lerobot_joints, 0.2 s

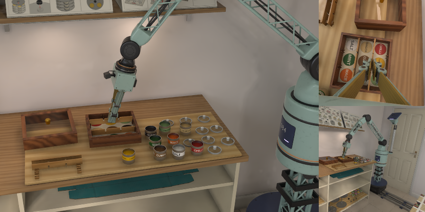R joints 12 47 96 6 22 -15, 926 -169 69, 26 -1 -97, -4 -100 0, 4. Torso joints 158. Camera 1190 1565 1066, -24 -85 -47, -97 26 2
{"j1.pos": 11.6, "j2.pos": 47.2, "j3.pos": 95.9, "j4.pos": 6.3, "j5.pos": 22.2, "j6.pos": -15.0, "grip.pos": 2, "t1.pos": 158.2}

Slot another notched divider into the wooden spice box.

{"j1.pos": 11.6, "j2.pos": 47.6, "j3.pos": 96.0, "j4.pos": 6.4, "j5.pos": 21.7, "j6.pos": -15.1, "grip.pos": 0, "t1.pos": 158.2}
